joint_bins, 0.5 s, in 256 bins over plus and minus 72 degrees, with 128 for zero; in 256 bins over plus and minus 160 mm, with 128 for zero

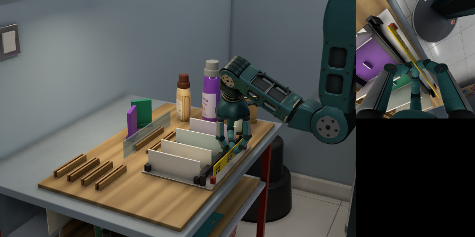R joints 36 -9 123 -29 -94 -132, 262 -188 918, -3 9 -100, 3 100 9, 0, tips 0 -7 150, 9 5 152, -6 3 151. Torso joints 787. Base. Camera 490 1038 1519, -6 -92 -38, -100 6 0

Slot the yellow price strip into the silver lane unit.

123 127 124 123 131 134 1 128 128 128 128 128 128 128 128 128 128 128 128 128
